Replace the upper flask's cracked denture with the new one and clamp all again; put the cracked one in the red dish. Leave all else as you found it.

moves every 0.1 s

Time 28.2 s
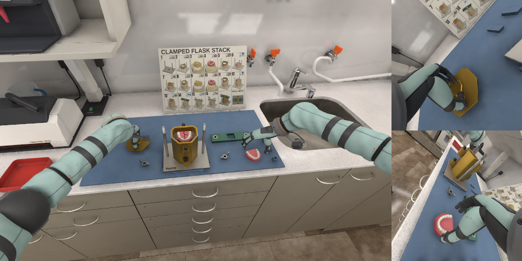C544 R557634363498600501404498529067t513500605i518579606m503579606e612574294 L442642377500600500511500401014t514479591i515443592m505463553e417590284

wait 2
L500497498
hold
R499497498
R498497498
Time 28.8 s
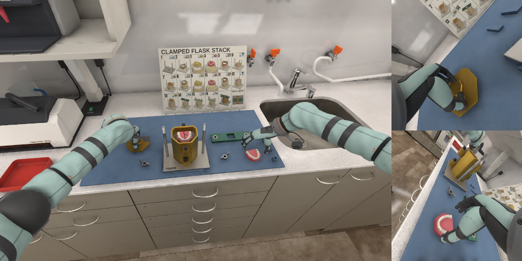C544 R557633363498600501404498529067t513500605i518579606m503579606e612574294 L442643377500600501511501401014t514479591i515443592m505463553e417591284

L499497497
hold
hold
hold
L499498499t501492497i501509496
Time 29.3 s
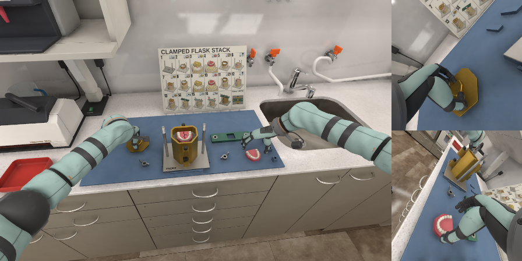C544 R557633363498600501404498529067t513500605i518579606m503579606e612574294 L442643377500600501511501401014t514479591i515443592m505463553e417591284

Lt500499500i500501500
L499497498t500501500i500499500
L499495498t500502500i500498500
L499488499t500503500i500498500
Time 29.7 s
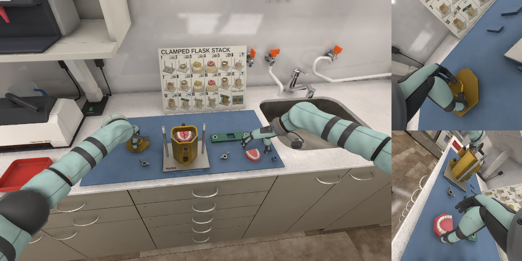C544 R556633363498600501404498529067t513500605i518579606m503579606e612574294 L441642377500600501511501401016t514480591i514441592m505463553e417591284

L501479498500501500500t500504500i500497499
L505468496500503500500t499508500i499492499m500501504
L510458495500506500500t499511503i499487502m500501506
L514453494500509500500t499511504i499488504m500501507
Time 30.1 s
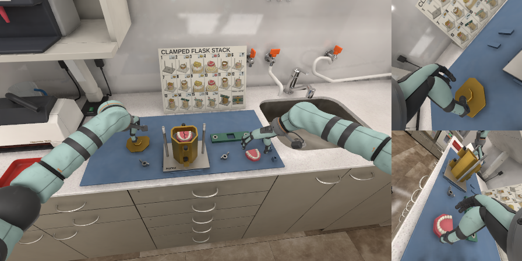C544 R557633363498600501404498529067t513500605i518579606m503579606e612574294 L444629376500600501507501400026t514488592i514434592m505464556e414587285

L517451494500510500500i499492504m500500505
L518451493500511500500m500500504e496479509
L519451492500512500500
L523455491499514499500m500500502
